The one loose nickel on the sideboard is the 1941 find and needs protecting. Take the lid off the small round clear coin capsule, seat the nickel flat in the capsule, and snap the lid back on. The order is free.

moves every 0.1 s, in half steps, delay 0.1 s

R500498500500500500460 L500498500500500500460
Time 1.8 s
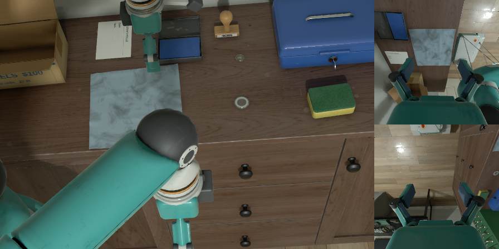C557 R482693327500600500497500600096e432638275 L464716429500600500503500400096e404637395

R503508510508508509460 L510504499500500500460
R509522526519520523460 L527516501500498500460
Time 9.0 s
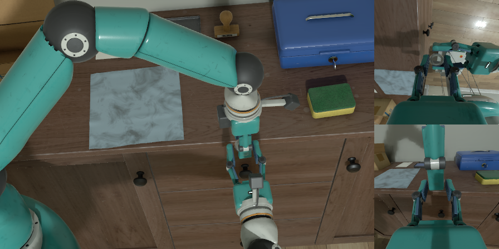C557 R507753390488500599599500512041e466713295 L507747391500600500512500401034e443655389

L498496501
hold
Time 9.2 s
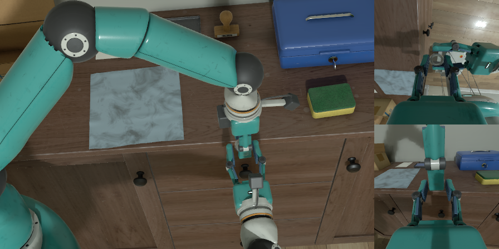C557 R507753390488500599599500512041e466713295 L507747391500600500512500401034e443655389

R500498500500500500482
hold
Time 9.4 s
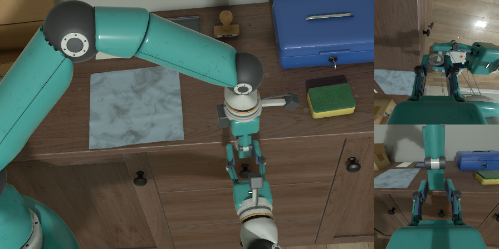C557 R507753390488500599599500512041e466713295 L507747391500600500512500401034e443655389

hold
hold
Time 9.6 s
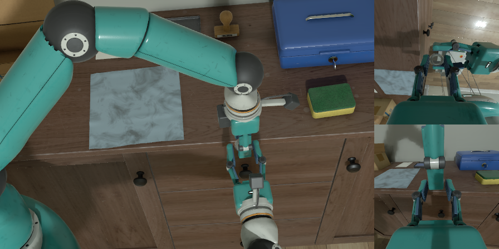C557 R507753390488500599599500512038e466713295 L507747391500600500512500401034e443655389

hold
hold
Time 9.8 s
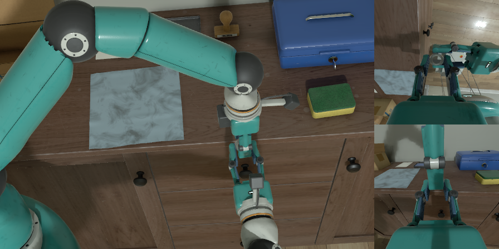C557 R507753390488500599599500512030e466713295 L507747391500600500512500401034e443655389

hold
R497498500500500500491
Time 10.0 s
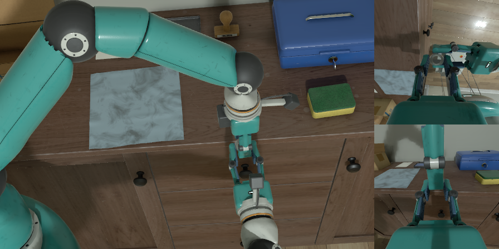C557 R507753390488500599599500512030e466713295 L507747391500600500512500401034e443655389

hold
hold
